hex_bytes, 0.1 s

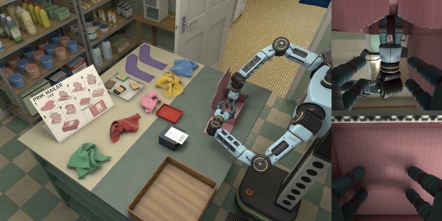R 448 1216 1201, 0 100 0, -50 0 -87, 57, tips 18 -37 131, 19 36 131, -19 36 131, -19 -37 131. L 380 1104 1068, 51 14 85, -86 0 52, 56, tips 19 36 131, 19 -36 131, -19 -36 131, -19 36 131. Base. Camera 1233, 1 73 69, 100 -1 0

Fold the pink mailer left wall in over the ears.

8008008008008008007838008008008008008008008008008008008007F67F677277A88D72F7CA800800800800800800800800800800800800800800800
